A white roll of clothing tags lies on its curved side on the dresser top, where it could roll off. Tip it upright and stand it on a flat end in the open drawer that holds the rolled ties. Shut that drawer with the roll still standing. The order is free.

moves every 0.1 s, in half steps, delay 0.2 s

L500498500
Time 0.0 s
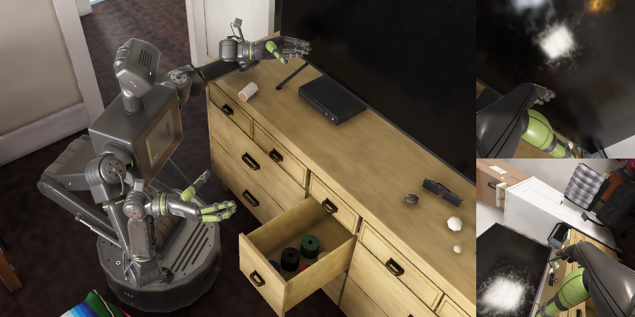C547 R487765461583483553555509417096t515488623i521606624m504606625r487607622l472604602e426848452 L547749587574495433432497426096t515512623i521394624m504394625r487393622l472396602e507802655

hold
Li501500500r500511501l500502501
R499498498 Li502500500m501500500r500542494l502524507
Li502500500m502500500r502564467l506554496
Lr503551448l507561468
Lr502524456l505539455
Lr501504479l501511465
Ll500499483
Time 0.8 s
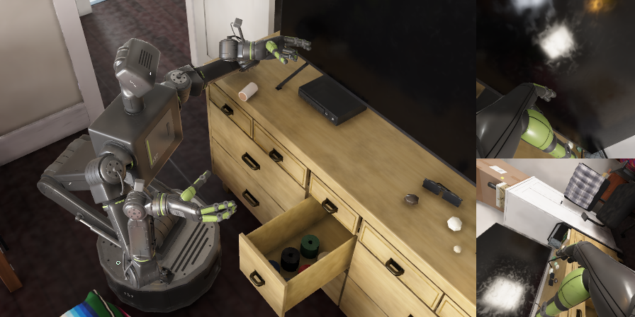C547 R487765461583483553555509417096t515488623i521606624m504606625r487607622l472604602e426848452 L547749587574495433432497426096t515512623i523394624m506394625r490460581l478458587e507802655

Lr500500498
Lr500499496l501500497
Ri501500500r500489501l500498501 Lr500499496
Ri502500500m501500500r500458494l502476507 Lr500500498
Rm502500500r502437467l506446496 Lr500500499
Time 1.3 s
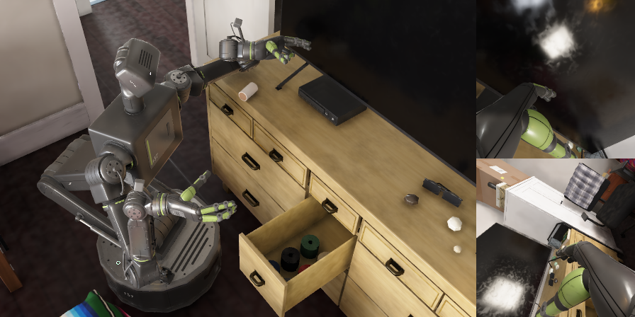C547 R487765461583483553555509417096t515488623i521606624m504606625r487606622l472604602e426848452 L547749587574495433432497426096t515512623i523394624m506394625r490460568l479461560e507802655

Rm502500500r503449447l507439468
Ri501500500r502476456l505461455
Rr501496479l501489465
Rl500501483
Rr500500498 Lt500499501i501502501m500501500
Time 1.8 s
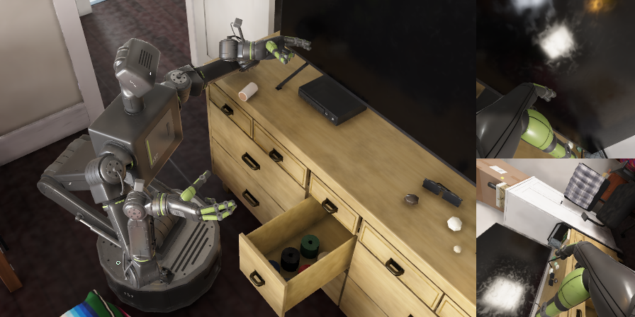C547 R487765461583483553555509417096t515488623i523605624m506606625r490540572l479538570e426848452 L547749587574495433432497426096t515512623i523394624m506394625r490460567l479461560e507802655

Rr500501496l501500497 L499498498502500499500t500495502i500506502m500503501r500500499l500500499
L500498500504500501500t500480504i500513503m500510501r500500497l500500498
Rr500500498 L501498502511498501500t500491502i500503501m500503500r500500499l500500499
Rr500500499 L499498504518498504500t500483502i500505501m500506500r500499498l500500498
L499500504526498503500t500509498i500494498m500497499r500500501l500500501
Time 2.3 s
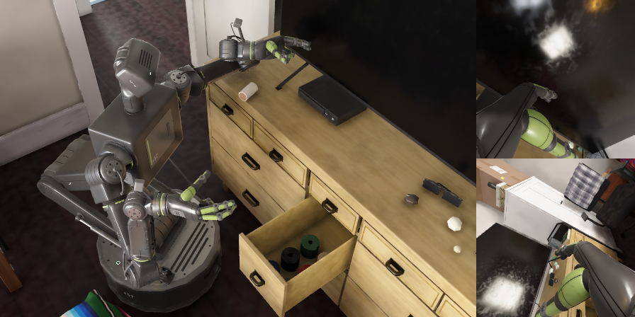C547 R487765461583483553555509417096t515488623i524605624m506606625r490540567l479539560e426848452 L547749587574497433433499426085t515502626i523404627m506400626r490460565l479461559e507801655

L502500508532498504500
L501502512535498505500
L500504515537498507500r500500501
L498506517537500509500
L499508519536504509500
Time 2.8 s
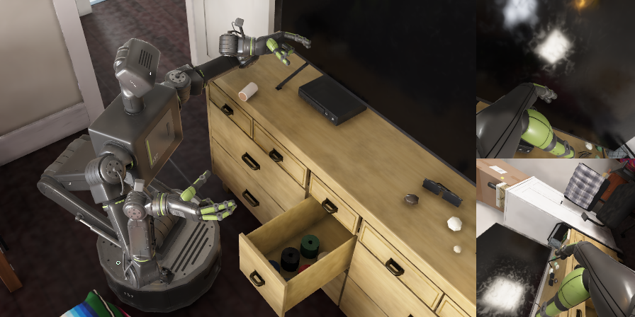C547 R487765461583483553555509417096t515488623i524605624m506606625r490540566l479539560e426848452 L548750590575519436434517427094t515507624i523398625m506398625r490460566l479461559e506797657

L497510521536504509500
L494510524536506509500
L493512527534508512500
L493514529533510514500
L492518531533510514500
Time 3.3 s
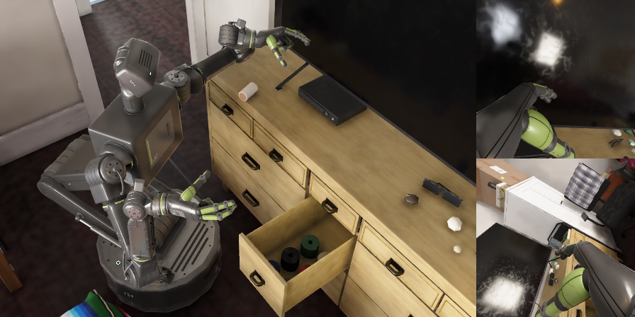C547 R487765461583483553555509417096t515488623i524605624m506606625r490540566l479539560e426848452 L547754595570544444430533437095t515508624i523398625m506398625r490460566l479461559e501795661

L488518532531512515500
L486518533529514515500
L486520535527516518500
L483522536526518518500
L481524536522520519500
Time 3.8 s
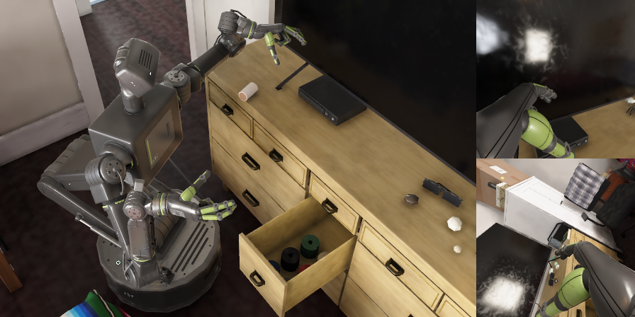C547 R487765461583483553555509417096t515488623i524605624m506606625r490540566l479539560e426848452 L543761606555570455417539459095t515508624i523398625m506398625r490460566l479461559e491793670

L480524534520520522500
L478524535518522522500
R499500498 L478528533516524521500
L477528531513524519500
L475526530511524520500
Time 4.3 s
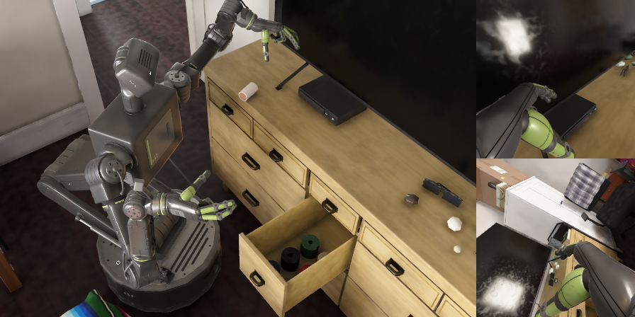C547 R487765461583483553555509417096t515488623i524605624m506606625r490540566l479539560e426848452 L537768615534586461406528481095t515508624i523398625m506398625r490460566l479461559e480792677

L476528527507524519500e460496513
L476530527505526519500
L476530525505526517500
L477532523502526516500
L478532520500528515500
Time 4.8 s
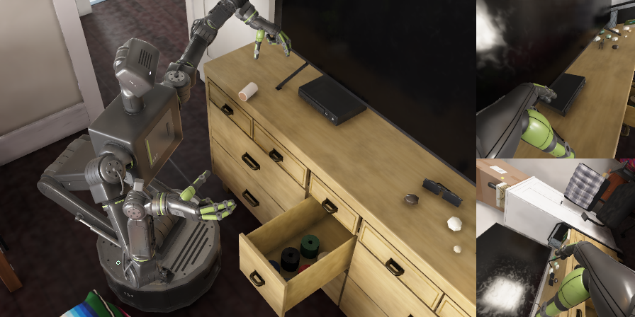C547 R487765462583483553555509417096t515488623i524605624m506606625r490540566l479539560e426848452 L529777625506593464401510509095t515508624i523398625m506398625r490460566l479461559e463790682

L478534518499528513500
L479534516497528511500
L481534515494528508500
L483536513493526506500
L484538510492526502500
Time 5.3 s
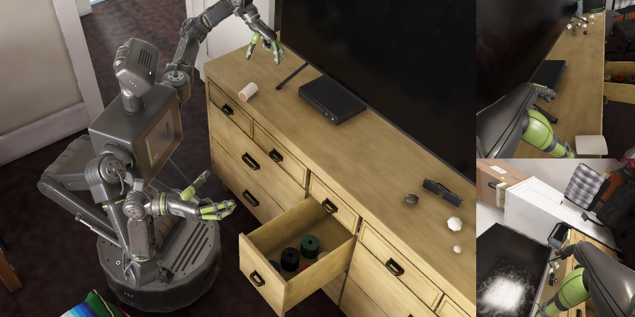C547 R487765462583483553555509417096t515488623i524605624m506606625r490540566l479539560e426848452 L522787631485592464406499535095t515508624i523398625m506398625r490460566l479461559e454792684

L486538510492526500500
L489534507494522500500
L493526504495516497500
L494518502495510497500
L496512501498506499500
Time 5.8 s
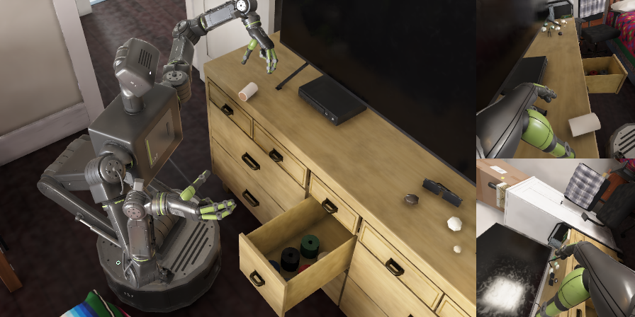C547 R487765462583483553555509417096t515488623i524605624m506606625r490540566l479539560e426848452 L518797634475589462417501556095t515508624i523398625m506398625r490460566l479461559e448795685

L499506498500504500500
L501500498500502500500
hold
hold
hold
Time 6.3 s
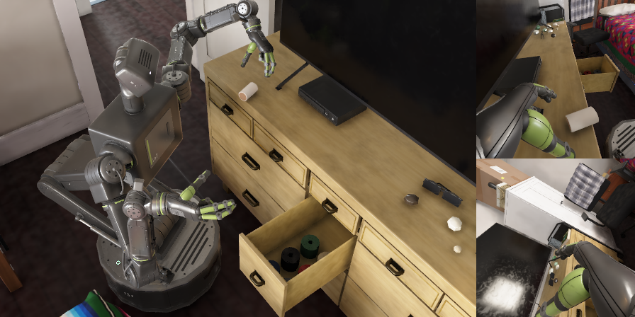C547 R487765462583483553555509417096t515488623i524605624m506606625r490540566l479539560e426848452 L517800634475589461420503559095t515508624i523398625m506398625r490460566l479461559e447795685

hold
L501498496
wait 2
L501498496t500499500i500501500m500502500
L496504486t500487500i500513500m500512500
L491516475i500513500m500512500
L484534465500502500500t500489500i500512500m500512500
L480546458m500505500
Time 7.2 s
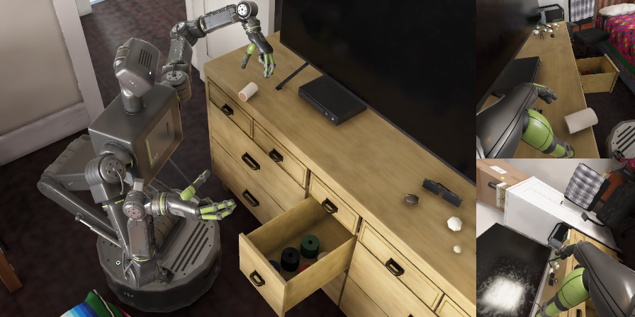C547 R487765462583483553555509417096t515488623i524605624m506606625r490540566l479539560e426848452 L516801632475589461420503559075t515498625i523409625m506407625r490460566l479461559e446795685

L484548465t500494500i500505500m500505500
L490542478i500502500m500502500
L494528487t501482499i500508500m500508499r500499498l500500499
L498516492t500495500i500504500m500503500r500500499l501500500
L501508496t501482497i500511499m500511498r500500498l500500498
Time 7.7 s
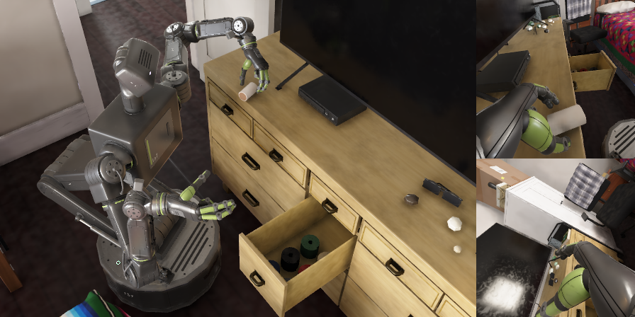C547 R487765462583483553555509417096t515488623i524605624m506606625r490540566l479539560e426848452 L512813624474589461420503560057t515488624i523416625m506416625r490460566l479461559e440797685

Lt499508500i500497500m501498501r500500501l500500501
hold
hold
Lm500498500
Lt500493500i500506500m500507500
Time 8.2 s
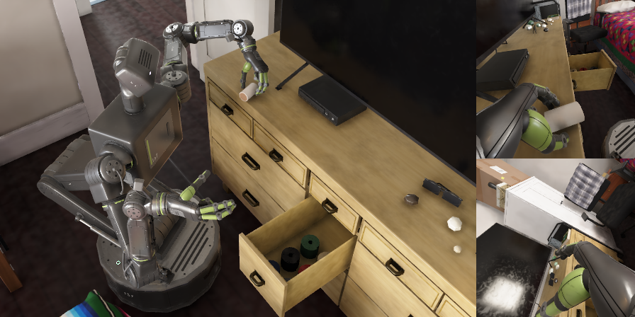C547 R487765462583483553555509417096t515488623i524605624m506606625r490540566l479539560e426848452 L512814624475589461420503560056t515488624i523417625m507417626r490460566l478461560e439797685

Lt501487500i500512500m500512500
Li500512500m500512500
Lt501500500i500501500m500501500
Lt500496499i500501499m500502499r500500499l501500499
Lt500490498i500503499m499504498r500500497l501500497
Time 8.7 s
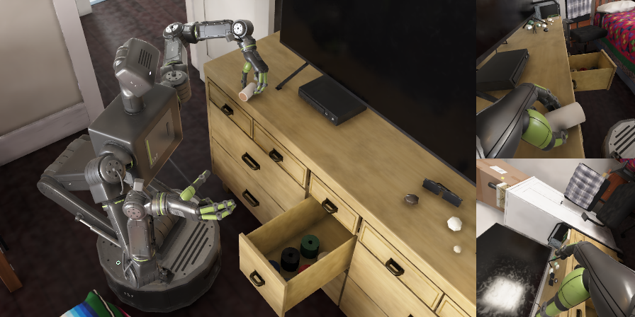C547 R487765462583483553555509417096t515488623i524605624m506606625r490540566l479539560e426848452 L512814624475589461420503560038t515480624i524427626m507427626r490460566l478461560e439797685

Lt501485497i499508499m499508498
Lr500500497l501500497
Lm500508498r500500497l501500497
Li500507499
Lr500500497l500500498
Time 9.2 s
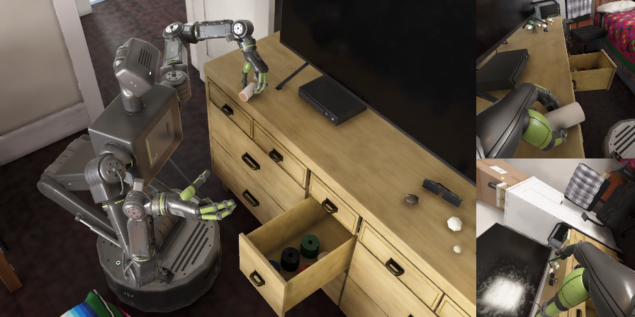C547 R487765462583483553555509417096t515488623i524605624m506606625r490540566l479539560e426848452 L512814624475589461420503560033t516477624i523428625m506428625r490460562l479461556e439797685

R502500499t500504501i500496501m500496500 Lt500488498r500500497l500500498
R503500503499498502500t500511503i500492503m500494501r500500499l500500499 L499490498
R507502511495498505500t500503501i500497501m500496500 L501480496r500499498l500499498
R512502522490496509500 L503466487499502502500
R518502535487494512500 L506452476497502505500
R526504549482490517500 L512448451493506512500t501487497r499499499l500499499
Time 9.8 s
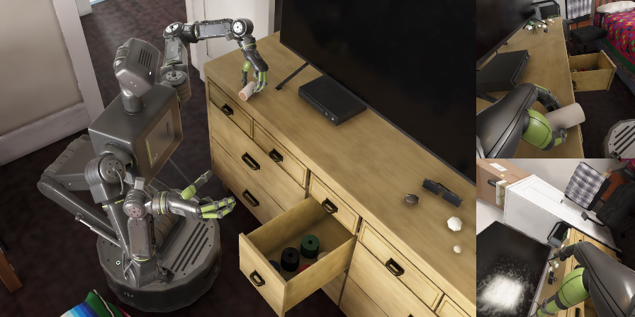C547 R488766463583486554555508417091t515495625i524600626m506601626r490540566l479539559e427847451 L512812624475589461420503560033t515477624i524429625m506429625r491460558l479460553e440796685

R529506561477488521500e528448474 L518452427487510522500
R530510565473488522500l500500501e534444479 L521464409484510525500
R528510567473488522500r500500501e540444485 L521476401486508524500r500499499l500499499
R524510568474490519500 L518484396489506522500
R523512570476490517500 L518492396493504519500
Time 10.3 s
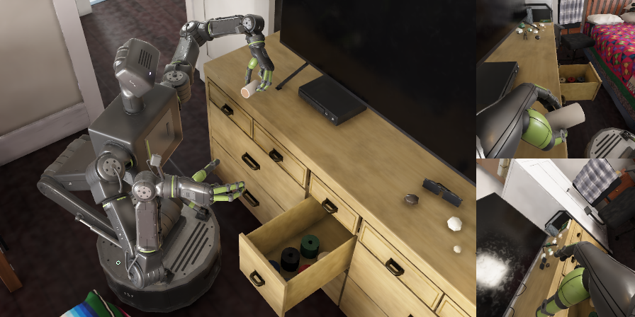C547 R494768478578510562562502421094t515492624i524601626m506601625r490540566l479539559e432836445 L515800608460580456424498565033t515477624i524429625m506429625r490458557l478459551e459794684

R520514575474488517500e538438494 L517494394494504516500
R520518575474488517500e534436495 L515498394493504514500
R517524578473486515500e531436500 L511500394495502514500
R516530583473486514500e535442507 L511500394497502513500
R513540586474486511500e535448514 L509500396499502511500
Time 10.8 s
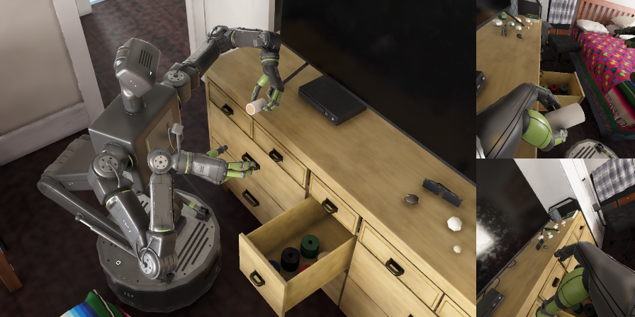C547 R500773499568539563570494428095t515492624i524601626m506601625r490540566l479539560e443819444 L519797580444568453429489570033t515477624i524429625m506429625r490458556l478458551e485794674

R510548582477486508500e531462516 L509500400500500508500e570496438
R504550563485488504500 L504498414500500506500
R499548542492490500500 L500496432501500504500
R495534522 L498498455
R497520511499496498500 L499496471
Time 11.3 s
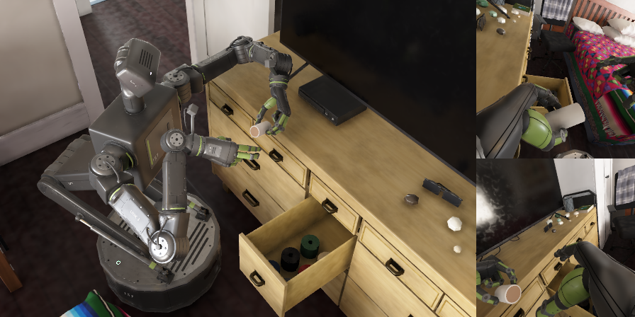C547 R504787522555559559579486440095t515492624i524601626m506601625r490540567l479539560e452810448 L521798551436561454432482571033t515477624i524429625m506429625r490458556l478458551e508794654

R497510505
L497498497
hold
hold
hold
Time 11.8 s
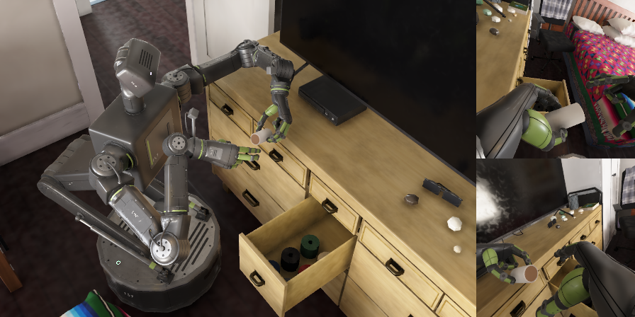C547 R503791524554559560580485442095t515492624i524601626m506601625r490540567l479539560e452812448 L521798545436561454432482571033t515477624i524429625m506429625r490458556l478458551e510794651

hold
R497496497 L496498501
hold
R498496499
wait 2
R505496509t500506500i500495500m500494500
R514494521499502498500t500512500i500489500m500488500
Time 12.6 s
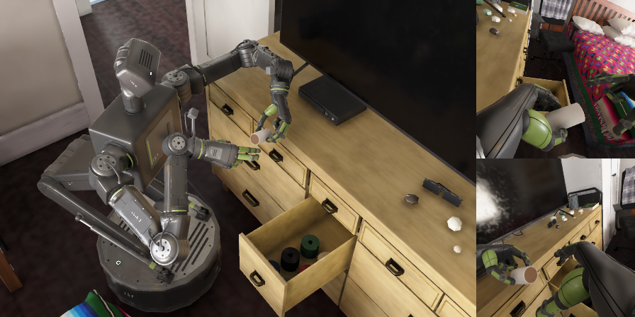C547 R503791524554559560580485442095t515492624i524601626m506601625r490540567l479539560e452812448 L521798545436561454432482571033t515477624i524429625m506429625r490458556l478458551e510794651

R529498538t500511500i500490500m500488500 Lt502487498m500506499r500499500
R538504548501504498500t500510500i500491500m500488500
R535508545t500505500i500492500m500495500
R525510533t500505500i500497500m500495500
R516510521t500504500i500498500
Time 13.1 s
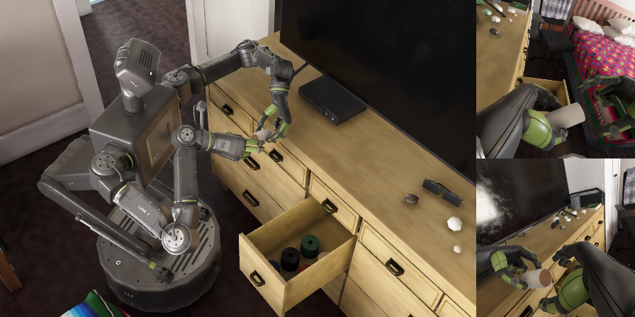C547 R511791533556558559579484441067t515505625i524588626m506587625r490540567l479539560e459810455 L521798546436561454432482571033t516477624i524429625m506429625r490457556l478458551e510794651

R509506510r500500499l500500499
R503502503t501517498i499492499m500492498r500500498l500500498
Rt500504500i500499500m500497500r500500499l500500499
Rt500497500i500500499m500502500
Ri501503500r500500501l501500501
